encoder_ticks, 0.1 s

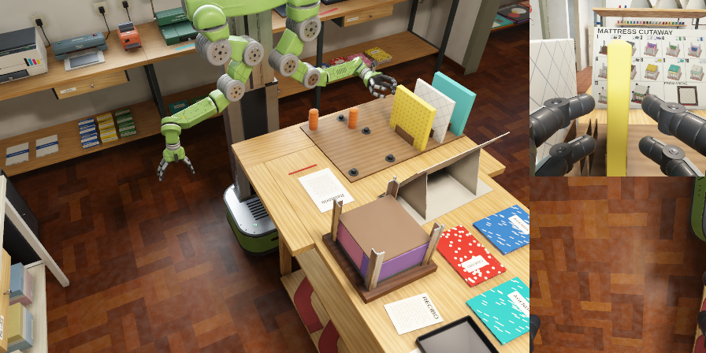R joints 80 -67 92 58 154 89 -17, 128 -473 806, 2 -14 -99, 0 99 -14, 126, tips 18 -74 147, 18 74 147, -18 74 147, -18 -74 147. L joints 98 -38 74 49 129 -118 35, 286 532 1026, 100 4 0, 4 -100 0, 35, tips 19 25 146, 18 -26 147, -18 -26 146, -18 26 147. Torso joints 745. Base. Camera 1530 -565 2070, -67 25 -70, 40 92 -6
2962,1281,3093,2713,3798,3064,1857,126,18,-74,147,18,74,147,-18,74,147,-18,-74,147,3162,1621,2890,2608,3520,706,2450,35,19,25,146,18,-26,147,-18,-26,146,-18,26,147,745,0,0,2048

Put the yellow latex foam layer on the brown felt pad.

2962,1282,3093,2713,3798,3064,1858,126,18,-74,147,18,74,147,-18,74,147,-18,-74,147,3121,1614,2888,2623,3491,766,2423,35,19,25,147,18,-26,147,-18,-26,147,-18,26,147,745,0,0,2048
